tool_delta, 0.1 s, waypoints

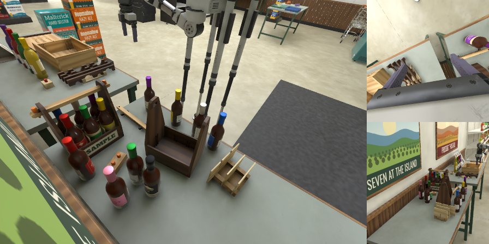R -281 325 1024, 0 100 0, 65 0 -76, 110. Base. Camera 667, 6 69 72, 100 -9 0

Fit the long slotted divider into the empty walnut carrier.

R500500500 B505511518
